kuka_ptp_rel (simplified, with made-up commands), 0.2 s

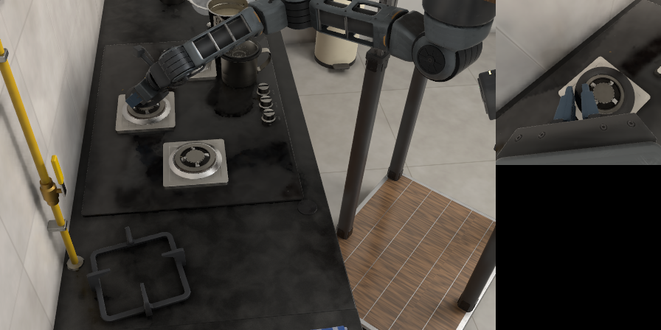R joints 98 85 -100 81 -136 63 76, 649 -687 94, 15 -67 -73, -98 -21 -1, 17. Torso joints 338. Camera 1409 327 1058, -55 -45 -70, -63 78 0

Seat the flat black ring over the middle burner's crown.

PTP_REL {A1 -0.20, A2 -1.10, A3 -0.42, A4 -2.38, A5 -0.71, A6 -1.85, A7 -0.89}
GRIP(0.0)
